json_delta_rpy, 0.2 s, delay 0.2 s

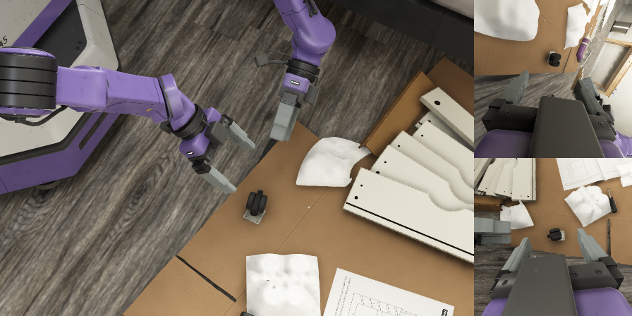R 564 23 159, 70 8 -71, 11 -99 0, 94. L 598 158 113, 9 -82 -56, 6 -56 83, 94. Camera 847 -589 1342, -21 46 -86, 89 46 2

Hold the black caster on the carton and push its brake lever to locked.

{"done": true}
